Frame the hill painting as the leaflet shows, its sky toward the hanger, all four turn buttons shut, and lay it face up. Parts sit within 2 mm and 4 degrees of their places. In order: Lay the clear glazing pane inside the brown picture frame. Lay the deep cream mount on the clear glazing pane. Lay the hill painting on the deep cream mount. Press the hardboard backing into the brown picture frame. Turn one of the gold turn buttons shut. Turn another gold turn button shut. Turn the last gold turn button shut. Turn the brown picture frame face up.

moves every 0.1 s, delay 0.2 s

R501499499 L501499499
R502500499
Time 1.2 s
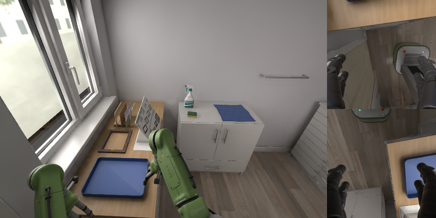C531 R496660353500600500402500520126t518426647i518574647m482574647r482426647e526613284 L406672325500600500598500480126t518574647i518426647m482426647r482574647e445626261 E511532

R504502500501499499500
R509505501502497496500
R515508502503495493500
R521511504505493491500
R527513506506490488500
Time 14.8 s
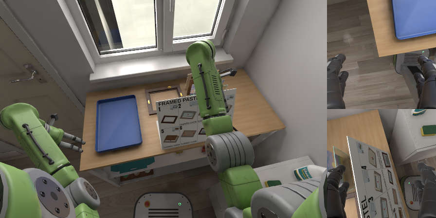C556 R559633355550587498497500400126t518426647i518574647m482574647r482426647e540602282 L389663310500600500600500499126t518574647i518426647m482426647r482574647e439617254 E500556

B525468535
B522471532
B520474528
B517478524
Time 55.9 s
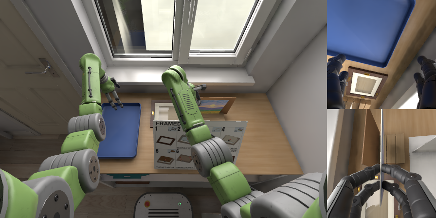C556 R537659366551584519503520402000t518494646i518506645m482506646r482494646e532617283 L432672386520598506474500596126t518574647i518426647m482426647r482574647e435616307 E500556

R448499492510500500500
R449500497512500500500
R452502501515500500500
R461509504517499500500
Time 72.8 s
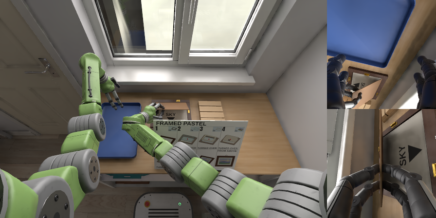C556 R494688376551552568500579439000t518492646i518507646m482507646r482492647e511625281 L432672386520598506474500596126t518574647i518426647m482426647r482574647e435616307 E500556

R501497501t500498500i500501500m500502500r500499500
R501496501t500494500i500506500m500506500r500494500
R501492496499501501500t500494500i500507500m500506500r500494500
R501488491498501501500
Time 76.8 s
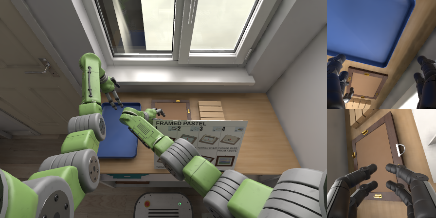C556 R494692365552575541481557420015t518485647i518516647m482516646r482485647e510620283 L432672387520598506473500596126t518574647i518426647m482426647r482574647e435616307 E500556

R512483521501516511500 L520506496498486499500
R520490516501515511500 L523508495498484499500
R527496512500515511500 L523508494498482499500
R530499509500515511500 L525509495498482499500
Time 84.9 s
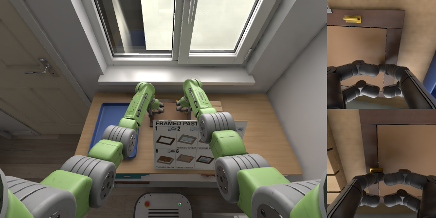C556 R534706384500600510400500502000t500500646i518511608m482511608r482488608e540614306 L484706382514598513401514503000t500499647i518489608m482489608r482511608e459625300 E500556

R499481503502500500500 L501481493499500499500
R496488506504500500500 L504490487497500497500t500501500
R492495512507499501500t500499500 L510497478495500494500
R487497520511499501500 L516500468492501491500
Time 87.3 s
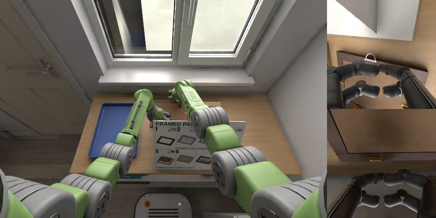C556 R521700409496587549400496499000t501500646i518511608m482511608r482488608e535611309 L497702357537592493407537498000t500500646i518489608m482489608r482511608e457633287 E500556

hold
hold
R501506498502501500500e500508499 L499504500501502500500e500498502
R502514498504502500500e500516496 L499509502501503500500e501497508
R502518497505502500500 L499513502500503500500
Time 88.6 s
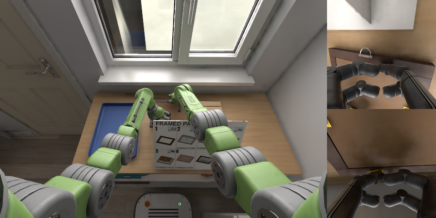C556 R521706404497589545400496502000t500500646i518511608m482511608r482488608e535613308 L497707364537592492407538502000t500498646i518489608m482489608r482511608e458628296 E500556

R505500495497500500500 L495500502t500504501
R503500496t501498501 Lt499505502
R502498497 L499498499t499506502
R500490498t501497502e502513491 L501490498t499507503e500498501
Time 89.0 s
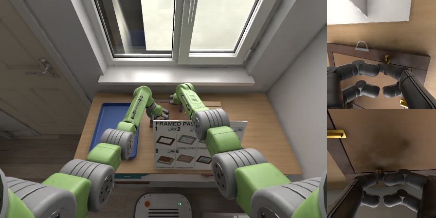C556 R523707402497591541400496502000t500502646i518511608m482511608r482488608e536612309 L495707366537592492407538502000t501496645i518489608m482489608r482511608e458627298 E500556

R499481498499500500500e501512488 L501482497e500499497
R501482494498500500500t500498501 L496484497500500503500t500502501e500500497
R505490489495500499500t500500499 L488493497500500506500t500498499
R510497480490500499500t500501499 L476498496500501511500
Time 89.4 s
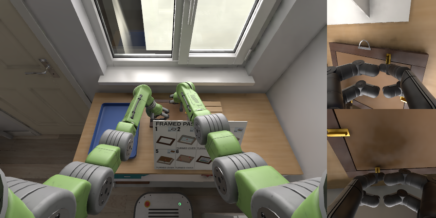C556 R524704401497592540400495502000t500499648i518511608m482511608r482488608e537616305 L495703365537592492407538502000t500503648i518489608m482489608r482511608e457627296 E500556

R514495475487501498500 L467499496501501515500t500498499
R517495469484501498500 L462499496501501517500
R519494466483501498500 L463499494500501517500
R519496465482500498500e507497502 L471498495500501514500e500498500
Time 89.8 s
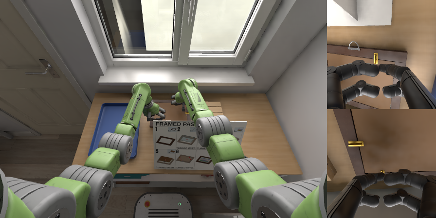C556 R528701392499597526400498503000t501500647i518511608m482511608r482488608e539614303 L484702364521598493402521503000t500501647i518489608m482489608r482511608e456629293 E500556

R519498465482500498500e507498504 L480499497500501510500e500500500
R520500465482500498500e506497506 L490500498e500501501
R520503464482500498500e506498506 Le500500501
R519503465482500498500e506498507
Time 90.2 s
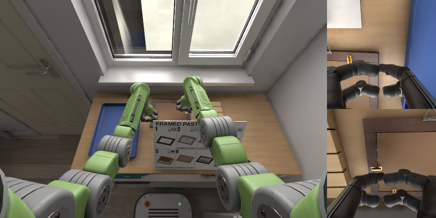C556 R535700380501600506400501503000t501500647i518511608m482511608r482488608e541614303 L473702364505600493400505504000t500501647i518489608m482489608r482511608e456629292 E500556

R517503467484500498500e505500507
R513502474487500498500
R509502482491500498500
R505499491
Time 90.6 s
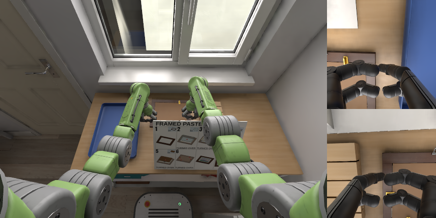C556 R543701364503598480400504503000t501500647i518511608m482511608r482488608e544614303 L472702363504600493400504504000t500501647i518489608m482489608r482511608e456629292 E500556

R501499495498500500500
hold
R500499499
hold
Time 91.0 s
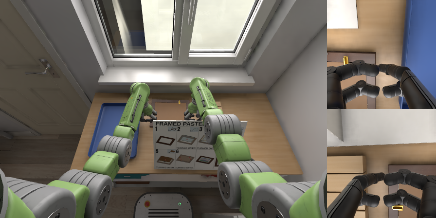C556 R545701361504596474400505503000t501500647i518511608m482511608r482488608e544613304 L472702363504600493400504504000t500501647i518489608m482489608r482511608e456629292 E500556

hold
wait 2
R499499498
R498499498
hold
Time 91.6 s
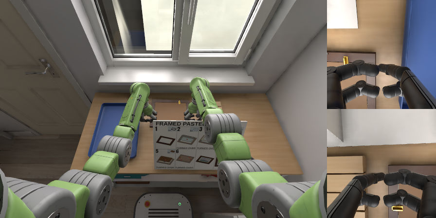C556 R545701361504596474400505502000t501500647i518511608m482511608r482488608e544613305 L472702363504600493400504504000t500501647i518489608m482489608r482511608e456629292 E500556

hold
hold
R500506499 L500506499501500501500
R500515499 L500514499502500502500
R499521500500501501500 L500521498503500502500
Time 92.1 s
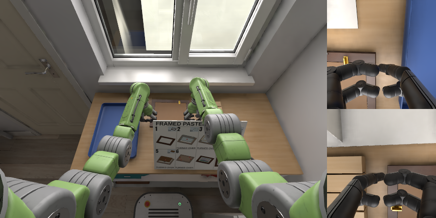C556 R544702361504596474400505502000t501500647i518511608m482511608r482488608e544613305 L472702364504600493400504504000t500501647i518489608m482489608r482511608e456629292 E500556

R499522500 L501523498503500502500
R500517499500500501500 L501518498
R499511498 L501510499
hold
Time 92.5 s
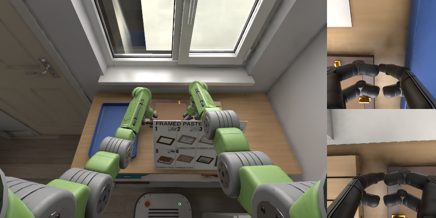C556 R544711361503596473400504503000t501500647i518511608m482511608r482488608e544613310 L473711363501600496400501504000t500501647i518489608m482489608r482511608e457631292 E500556

R499503497t499499500 L500504497
hold
Lt501501501
R498502498t499499501
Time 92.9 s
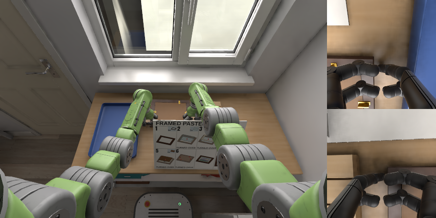C556 R544712362503596473400504503000t501501646i518511608m482511608r482488608e544613312 L473711365500600497400501505000t500499646i518489608m482489608r482511608e457631293 E500556

R496501498 L503501498
R493499498t499499501 L506499497
R489500498 L510499498t501501501
R488500498 L512500498
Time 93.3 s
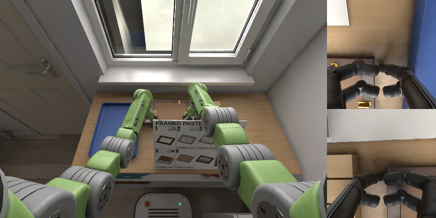C556 R543711362503596473400504503000t500499647i518511608m482511608r482488608e544613311 L474711364500600497400501504000t500500647i518489608m482489608r482511608e457630293 E500556

R489501498 L509500498
R492501497 L506500498t500497499
R495498497 L504497499
R496493497e500512490 L503492499t501493498e501498501
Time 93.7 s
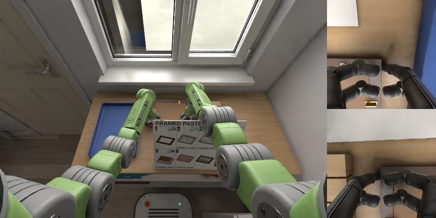C556 R540711362503596473400504503004t500492650i518511608m482511608r482488608e542612312 L476711364500600497400500505001t500506649i518489608m482489608r482511608e459630293 E500556

R497483497e500512486 L502482498499500499500e500496500
R497472496t500511496e501507485 L501473496498500499500t501490497e500496500
R498463493t501512496e501500486 L501463494498500500500t501489496e500498502
R498458490t501515494 L500458492497500500500t500488496
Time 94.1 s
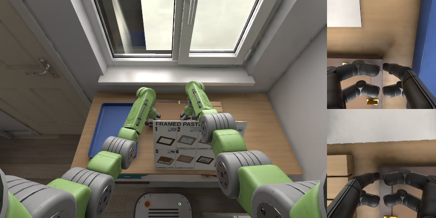C556 R540707360503596473400504503005t499490650i518511608m482511608r482488608e542616306 L477707362500600495400500504004t500509650i518489608m482489608r482511608e459630291 E500556

R498454490499500500500t501516494 L501454491497500499500t500487495
R497454489t501516493 L501454490496500499500t500486494
R497455487t501516493 L501456488496500500500t501483493
R497459484498500501500t502517492 L501459485496500500500t501482492
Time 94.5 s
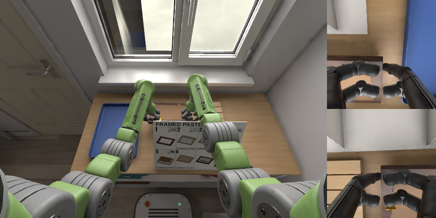C556 R540689357504596473400505503002t499494649i518511608m482511608r482488608e543616298 L476689360500600492400500504003t500508650i518489608m482489608r482511608e458630289 E500556

R497463481t502518492 L502463482
R497468480t502519491 L502468481498500499500t501482492
R496475480t502519490 L502475480t501481491
R496480481t502519490 L502481481t502481491
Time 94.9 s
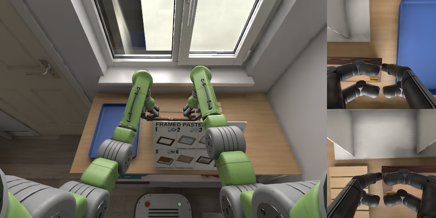C556 R540675350504596472400505503000t500496649i518511608m482511608r482488608e543611290 L475674353499599488400500504001t499506649i518489608m482489608r482511608e457626286 E500556

R496485483t502519490 L502486483t502480490
R496488486 L503488486t502480490
R496491490t501519490 L504491490t502479489
R495493493t501519489 L503493493
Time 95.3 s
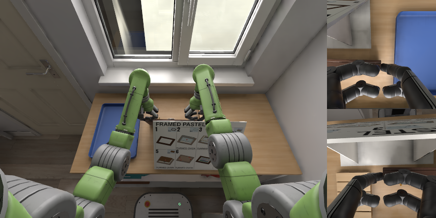C556 R541669345504596472400505503000t501498648i518511608m482511608r482488608e543608286 L475669347499599488400500504000t500504648i518489608m482489608r482511608e457624282 E500556

R495494496 L504494496t502479489
R495493498t501520489 L504493498t502479488
R496493499 L504493499
R495493499 L505493499t501478488
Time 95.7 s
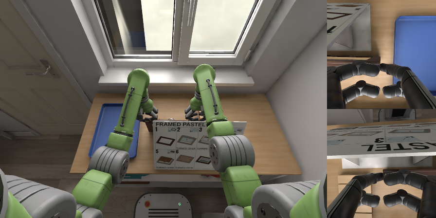C556 R541667342504596471400505503000t500498647i518511608m482511608r482488608e543607283 L474667345499599487400500504000t500502648i518489608m482489608r482511608e456622280 E500556

R495494499t502520489 L505494498t501479488
Rt502521489 Le500475499
R495499499 L505499499t501479488
R495502499t502522488 L505502499
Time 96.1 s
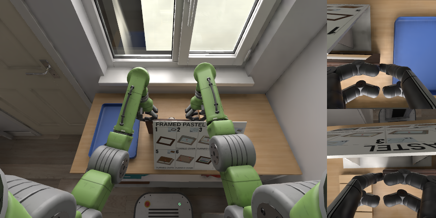C556 R541666342504596471400505503000t500498647i518511608m482511608r482488608e543606283 L474665345499599487400500504000t500501647i518489608m482489608r482511608e456621280 E500556

R495503499 L505502499
R495501499 L505501499t502479488
R494500499t501522487 Le501478499
Le501477499
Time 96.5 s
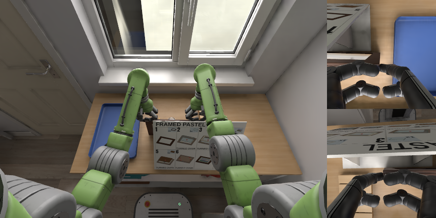C556 R541667342504596471400505503000t500499647i518511608m482511608r482488608e543606283 L474667345499599487400499504000t500501647i518489608m482489608r482511608e456622280 E500556

R494499499t501522487 Lt502479488e501477499
Le501477499
hold
Rt502522488
L506498499
R494499502 L506499502
R494499507502500501500 L506499507501500499500
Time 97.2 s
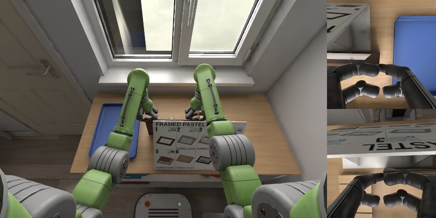C556 R541667343504596471400505503000t500499647i518511608m482511608r482488608e543607283 L474667345499599487400499504000t500500647i518489608m482489608r482511608e456622280 E500556

R494499516504500501500t502522487 L506499515503500498500e503497510
R494500524505500501500e498501508 L507500523504500498500e503496515
R495501532506500502500 L507501532506500498500t502479489
R495503539507500502500 L507503539507500498500
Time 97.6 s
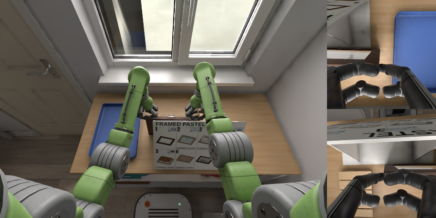C556 R541667349504597475400505503000t500500647i518511608m482511608r482488608e543607288 L474667352499599490400500504000t500500647i518489608m482489608r482511608e457620285 E500556

R495507544509500501500 L508507543509501498500
R494512546511500501500t503521488 L508512545510501499500
R494516545512500501500 L508517544511500499500t502479488
R494520542512500501500 L507521542511500498500
